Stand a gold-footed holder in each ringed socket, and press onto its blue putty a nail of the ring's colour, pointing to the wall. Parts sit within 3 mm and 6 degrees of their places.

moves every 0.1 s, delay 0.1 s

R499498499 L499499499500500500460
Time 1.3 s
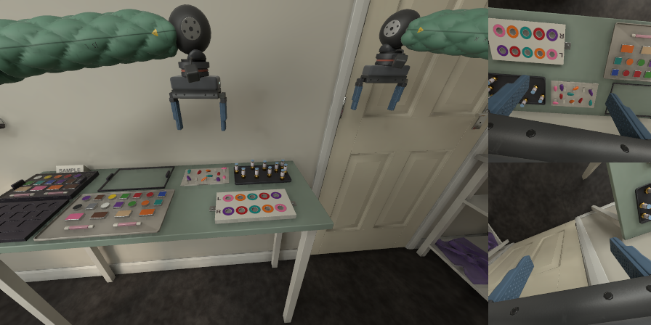C531 R608539405500600500400500507110e664504292 L471543369500600500400500507110e355506323

L502504503500500500460
L506512509500499500460
L514526519500498500460
L522538528500497500460e523513527
L527547535500496500460e529515531
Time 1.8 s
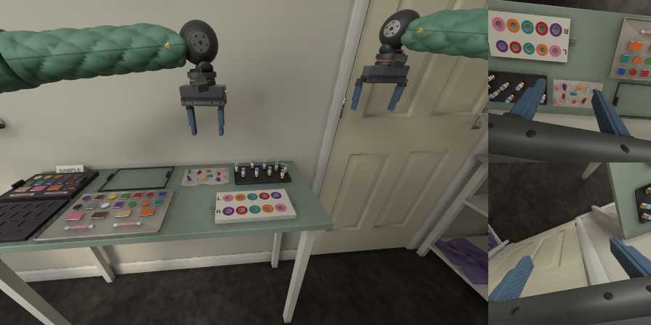C530 R608539405500600500400500507110e664504293 L477554377500600499400500504046e361509330

L528548536501495499500e531518531
L527549536501494499500e532520531
L527549536501494500500
L527548536501495500500
L528550537501496500500
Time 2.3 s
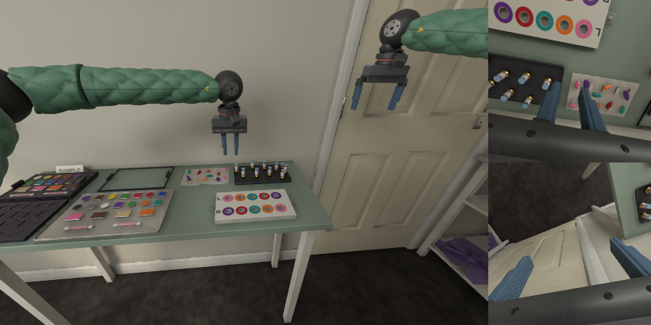C531 R608539404500600500400500507110e664504292 L490577394499600500400499495026e373516341

L524542531501497499500e534523525
L517529522501498499500
L509515512
L503504505
L500500500
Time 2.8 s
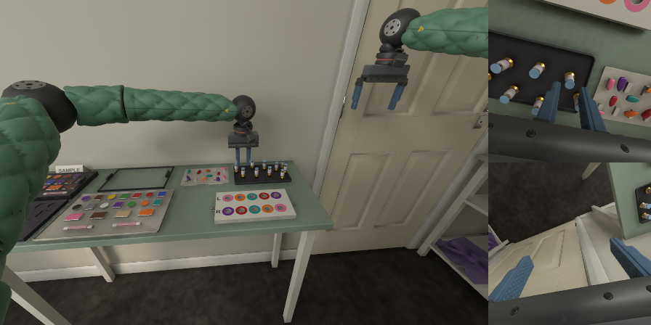C531 R608538404500600500400500507110e664504292 L499593406500600500400500491026e385525351

hold
L499499499
hold
hold
L498497498
L498496498
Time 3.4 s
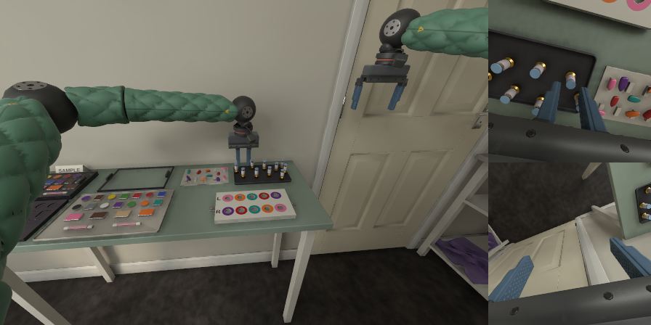C531 R608539404500600500400500507110e664504292 L499594406500600500400500491026e385525351

hold
hold
hold
L499509499
L499519498
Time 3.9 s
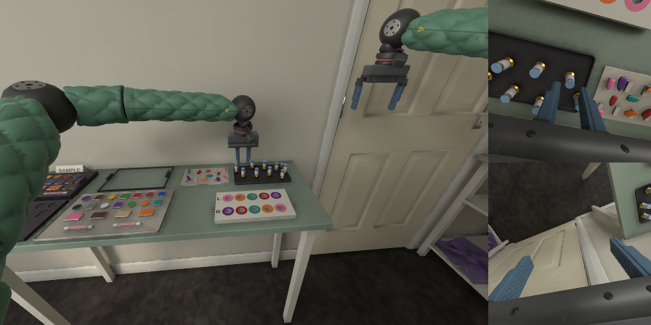C531 R608539404500600500400500507110e664504292 L499593406500600500400500491026e385524351

L499522498
L499518499
L499512499
L499507499
hold
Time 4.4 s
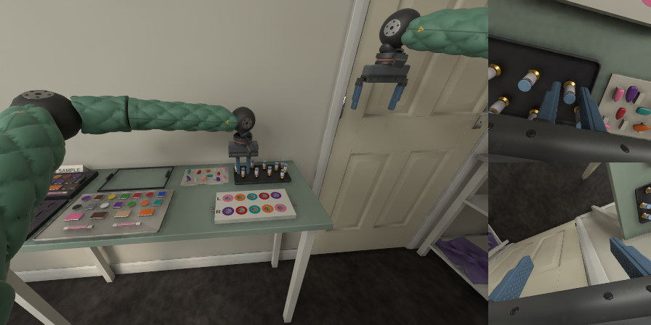C531 R608539404500600500400500507110e664504292 L499603405500600500400500491026e385530352

hold
L499498499500499500484
hold
L499499499500500500500
L499499500500500500495
hold
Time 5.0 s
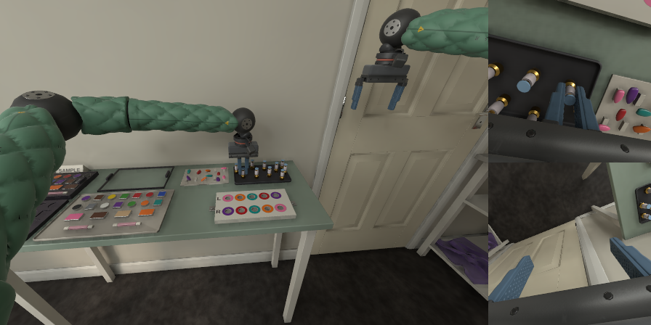C531 R608538404500600500400500507110e664504292 L499603405500600500400500491014e385530352

hold
hold
L499488499e505496501
L499477497e503491499
L498470490e500489497
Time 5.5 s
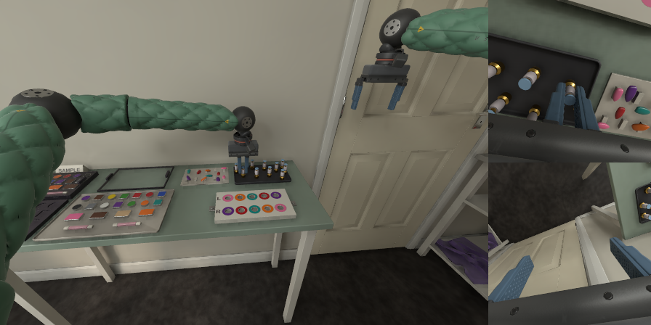C531 R608538404500600500400500507110e664504292 L499600406500600500400500490014e385529352

L495474479e496492496
L490483462e485494491
L486493445e478497488
L484498436e475498486
L484499434e476499486
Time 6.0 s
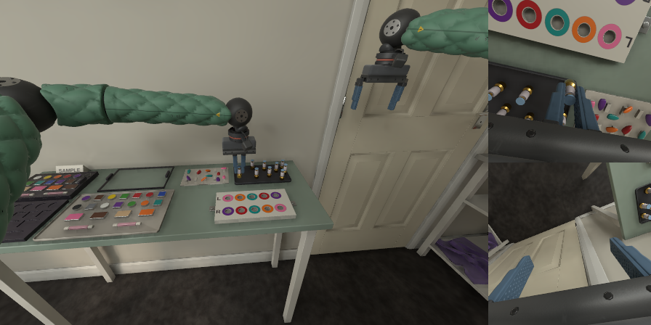C531 R608539404500600500400500507110e664504292 L495592388500600501400500490014e378523347

L485503434e478501487
L486507437e480503488
L488511449e486505492
L491513464
L495508483
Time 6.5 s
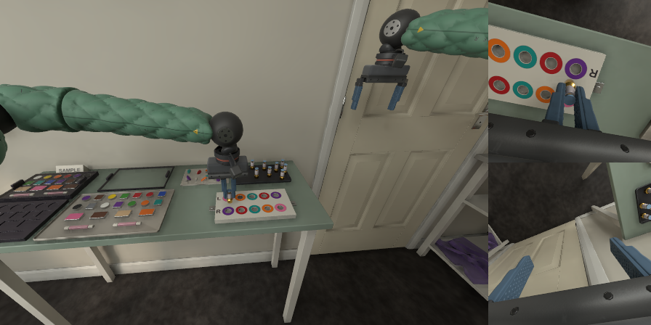C531 R608538404500600500400500507110e664504292 L488596358500600501400500491014e366521339

R499499499 L498503493
hold
L500499499
hold
hold
L499502498
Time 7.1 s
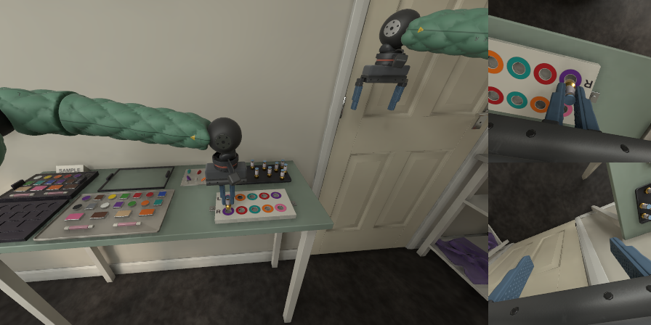C531 R608539404500600500400500507110e664504292 L488598356500600500400500490014e365522339

L499506497500501500500
L499507498
L499506499
L499506499
L499506499
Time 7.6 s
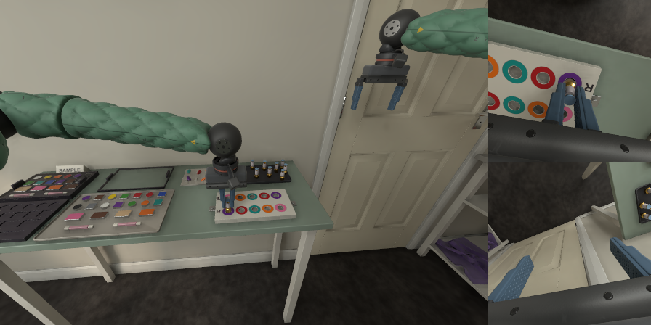C531 R608539404500600500400500507110e664504292 L488601355500600500400500491014e365524339

hold
hold
hold
L499499499500500500513
hold
hold
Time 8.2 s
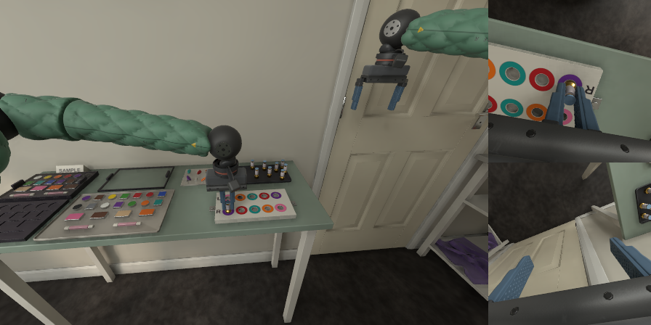C531 R608539404500600500400500507110e664504292 L488602355500600500400500491015e365525340

hold
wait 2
L499490499
L500481500
L502476505e503489499
L506478512
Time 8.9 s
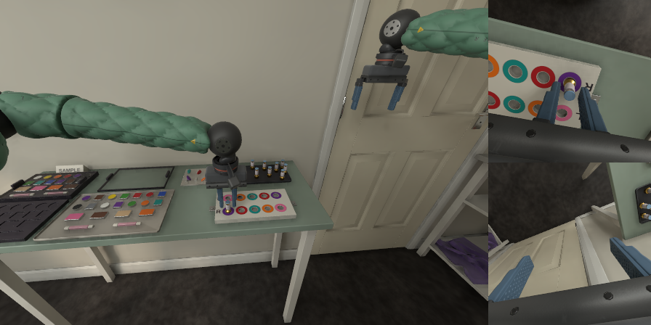C531 R608539404500600500400500507110e664504292 L488599355500600500400500491027e365524339

L513485527
L520494541
L524499550e532506522
L526500553e535505522
L526499553e537506522
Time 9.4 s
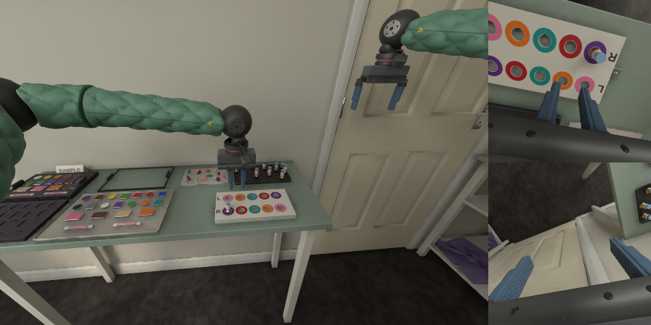C531 R608539405500600500400500507110e664504292 L496593371500600499400500491027e374521344

L527499553e539508522
L526500553e540509521
L524502550e539510519
L518501539
L512500526
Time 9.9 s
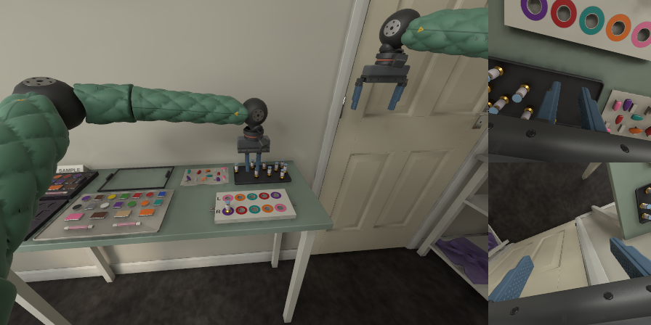C531 R608539404500600500400500507110e664504292 L509594398500600499400499491027e392523353

L505498511
hold
L499498499
hold
hold
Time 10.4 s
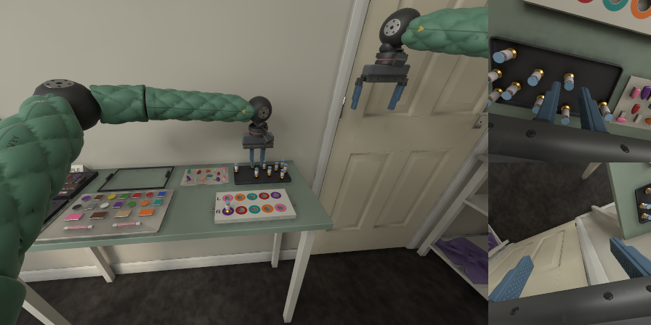C531 R608538404500600500400500507110e664504292 L513594405500600500400500491027e397524356

hold
L500507499
L500515499
L499520499
L499517499
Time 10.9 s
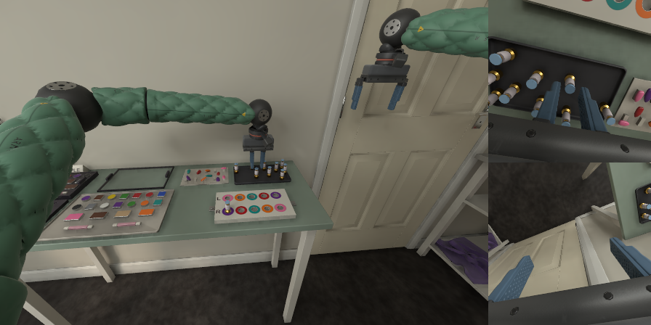C531 R608538404500600500400500507110e664504292 L513598405500600500400500491027e397527356

L499512499
L499506499
hold
hold
L499498499500500499483
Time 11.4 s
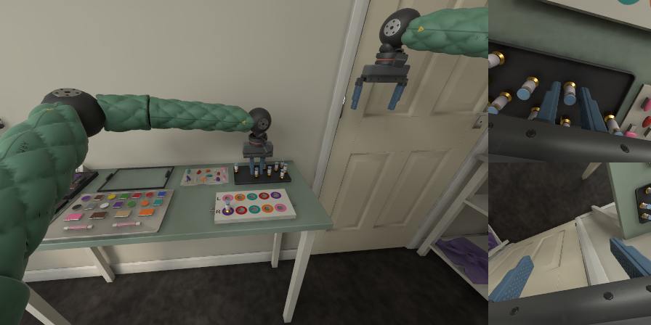C531 R608538404500600500400500507110e664504292 L513603405500600500400500491027e397529357

hold
L499499499
hold
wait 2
L499499499500500500495
L499497499
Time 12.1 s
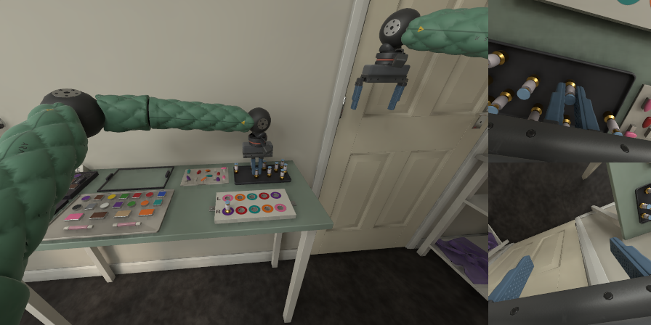C531 R608538404500600500400500507110e664504292 L513603405500600500400500491014e397529357

L499488499
L499477498e504491499
L497472491
L494473480
L488483462
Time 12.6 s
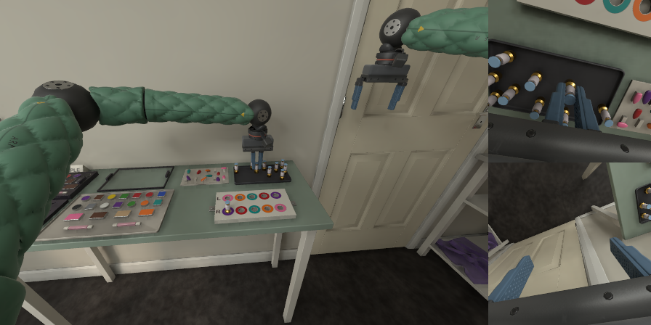C531 R608538404500600500400500507110e664504292 L512595403500600500400500491014e396525355

L483492447e476494489
L480499437e475496488
L479500433e474497487
L479503433e476501488
L480507436e478502489
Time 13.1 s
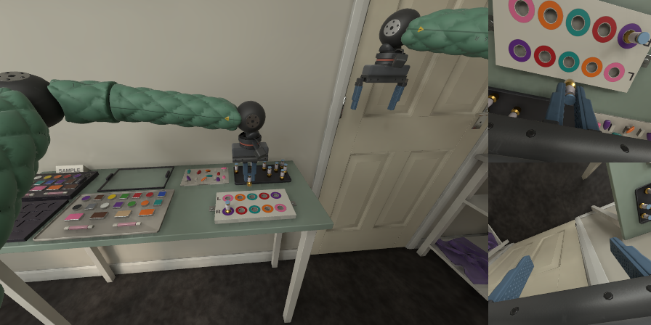C531 R608538404500600500400500507110e664504292 L504592375500600501400501491014e383520348

L484511449
L490513466
L495509482
L498503494
hold
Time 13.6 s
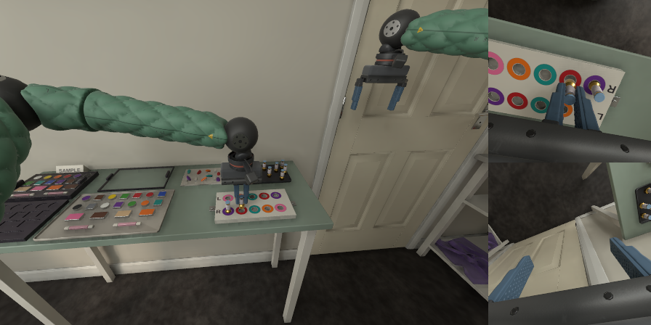C531 R608539404500600500400500507110e664504292 L498598356500600500400500491014e374521344

hold
L499502498
L499506498
L499507499
L499506500
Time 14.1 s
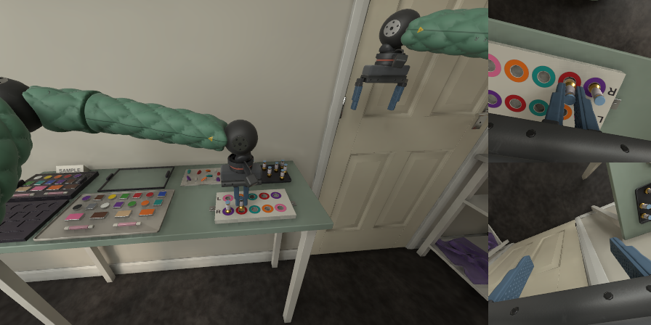C531 R608539404500600500400500507110e664504292 L498600356500600500400500491014e374522345

L499506499
L499505499
L499503499
hold
hold
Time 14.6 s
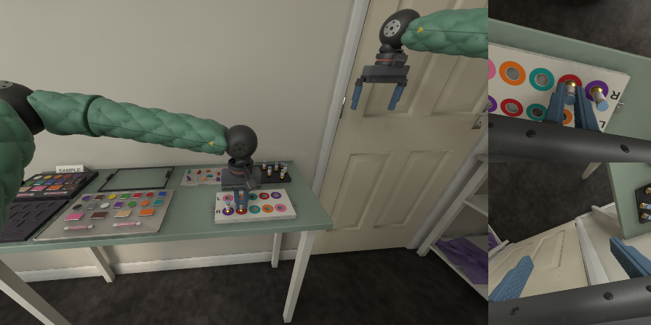C531 R608539404500600500400500507110e664504292 L498602356500600500400500491014e374524345

L499499499500499500513
hold
L499499499500500500500
hold
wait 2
L500489499e503495500
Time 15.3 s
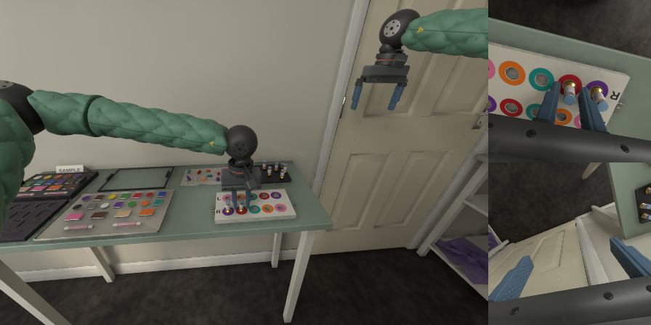C531 R608539404500600500400500507110e664504292 L498602356500600500400500491027e374524345

L500480500
L503475506
L507479514
L515486529
L523494542e529503516
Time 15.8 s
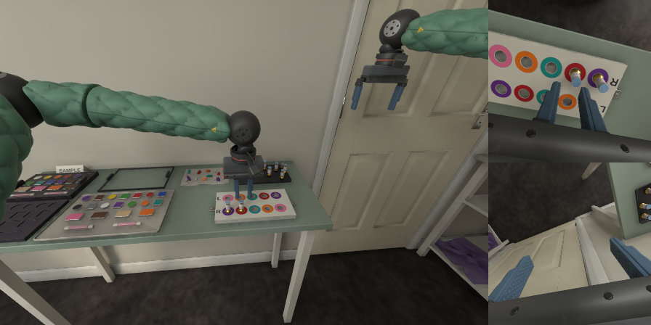C530 R608538404500600500400500507110e664504292 L501593360500600500400500491027e376520345

L527499551e536504519
L529499554e539506520
L529499555e540510520
L529500554e542512520
L528501552e542512518
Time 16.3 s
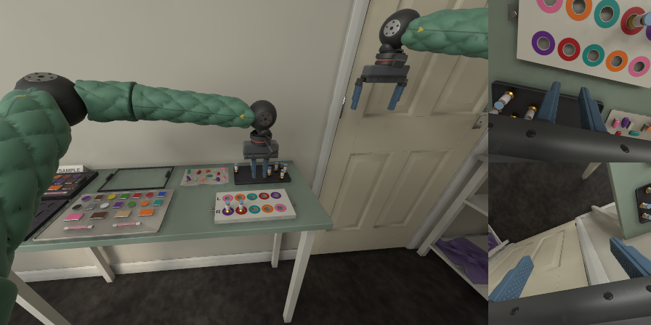C531 R608539404500600500400500507110e664504292 L515593387500600499400500491027e392520353

L527501551
L520501539
L514500527
L506499512
hold
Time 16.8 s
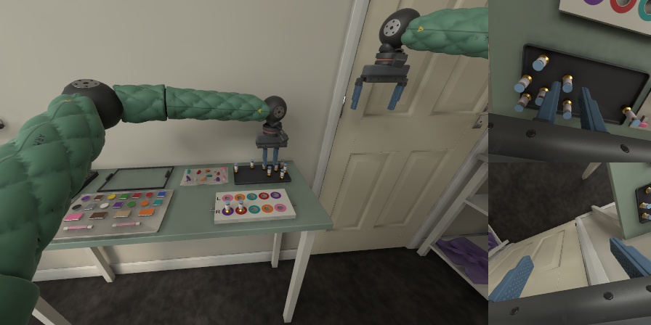C531 R607539404500600500400500507110e663504292 L526594407500600499400500491027e408524359

hold
hold
L499507499
L499515499
L499519499
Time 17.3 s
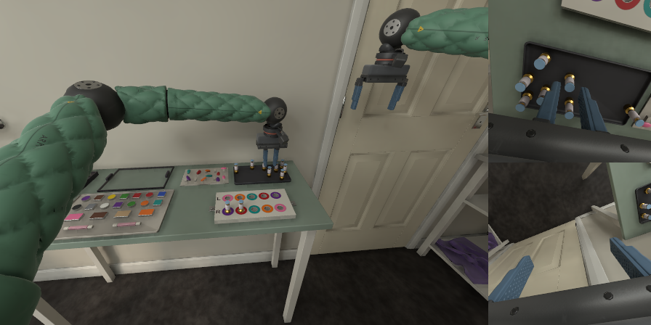C531 R607539404500600500400500507110e663504292 L526596408500600500400500491027e409525360

L499517499
L499512499
L499506499
hold
hold
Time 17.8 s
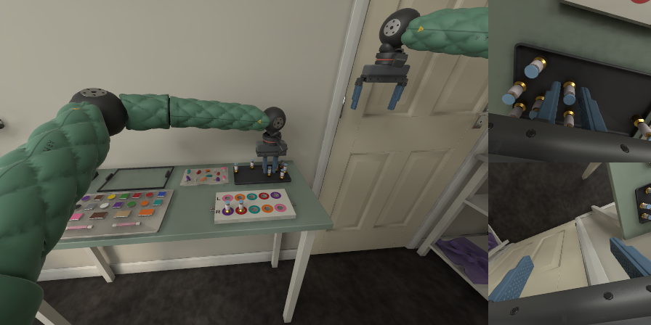C531 R607539404500600500400500507110e663504292 L526603407500600500400500491027e409529360

L499498499500500500483
hold
hold
hold
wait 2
L500487499500500500495e505496500
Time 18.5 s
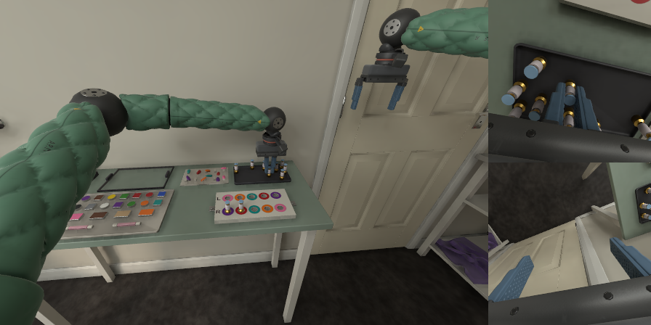C531 R607539404500600500400500507110e663504292 L526603407500600500400500491014e409530361

L499476498
L496470490
L492474478
L485484460
L479494445e472493490
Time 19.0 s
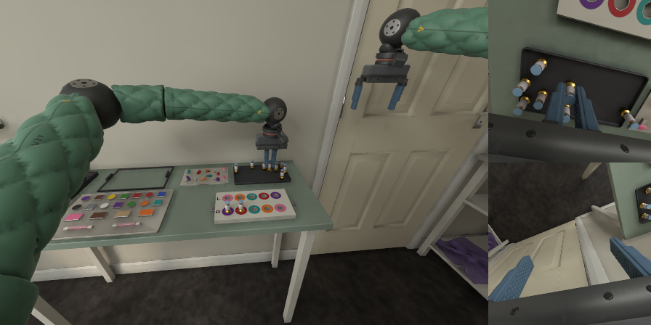C531 R607539404500600500400500507110e663504292 L525594403500600500400500491014e407524358

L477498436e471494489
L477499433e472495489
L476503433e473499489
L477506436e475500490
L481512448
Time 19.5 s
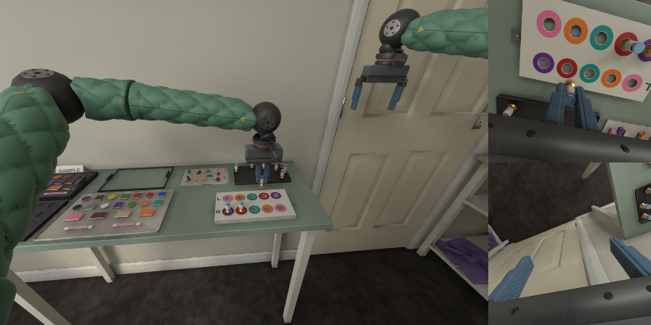C531 R608539404500600500400500507110e664504292 L514593373500600501400500491014e391519352

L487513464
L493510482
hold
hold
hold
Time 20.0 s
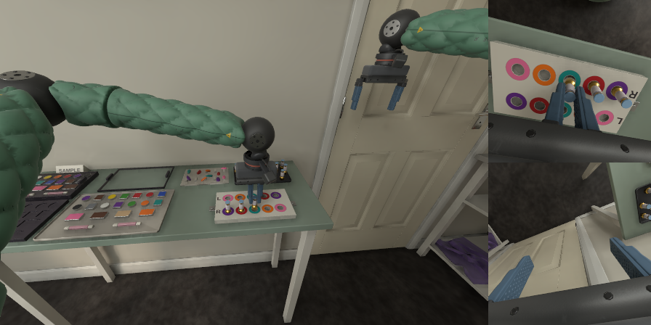C531 R608539404500600500400500507110e664504292 L508598357500600499400500491014e385520349

L499498499501500500513
hold
hold
hold
hold
